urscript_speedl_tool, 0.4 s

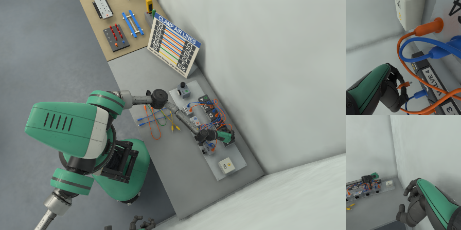R -116 1104 -62, 25 71 66, 97 -19 -17, 13, tips 17 27 107, 17 67 108, 6 43 74, -10 41 66, -22 39 60. L 362 1311 411, 61 40 68, -74 0 67, 1, tips 16 -34 106, 18 -55 109, 6 -45 62, -10 -44 55, -22 -42 51. Base. Camera 1425, 0 93 37, 100 0 0

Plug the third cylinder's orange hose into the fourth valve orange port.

speedl(in_tool([0.000, 0.000, 0.000, 0.00, 0.00, 0.00]), a=5) # right
rq_move(220) # right
set_thumb([0.000, 0.000, 0.000]) # right
set_index([0.000, 0.000, 0.000]) # right
set_middle([0.000, 0.000, 0.000]) # right
set_ring([0.000, 0.000, 0.000]) # right
set_little([0.000, 0.000, 0.000]) # right
speedl(in_tool([-0.062, -0.005, -0.060, -0.08, 0.15, -0.07]), a=5) # left
rq_move(253) # left
set_thumb([0.000, 0.000, 0.000]) # left
set_index([0.001, 0.002, -0.001]) # left
set_middle([0.000, 0.000, 0.000]) # left
set_ring([0.000, 0.000, 0.000]) # left
set_little([0.000, 0.000, 0.000]) # left
set_base([0.000, 0.000, 0.000])
